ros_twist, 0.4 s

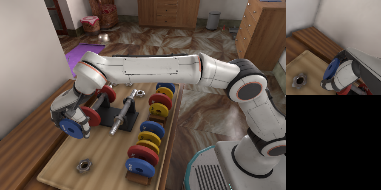R 811 -16 109, -1 0 -100, 95 -30 -1, 97, tips 38 18 178, 32 129 179, 6 142 178, -18 143 173, -39 147 146. Base. Camera 543 379 596, 2 -76 -65, -100 1 -4

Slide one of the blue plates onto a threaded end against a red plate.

twist: {linear: {x: -0.006, y: -0.021, z: -0.075}, angular: {x: 0.00, y: 0.00, z: 0.00}}
gripper: {position: 0.082}
thumb: {thumb_x: 0.000, thumb_y: 0.000, thumb_z: 0.000}
index: {index_x: 0.000, index_y: 0.000, index_z: 0.000}
middle: {middle_x: 0.000, middle_y: 0.000, middle_z: 0.000}
ring: {ring_x: 0.000, ring_y: 0.000, ring_z: 0.000}
little: {little_x: 0.000, little_y: 0.000, little_z: 0.000}
cmd_vel: {linear: {x: 0.000, y: 0.000}, angular: {z: 0.000}}
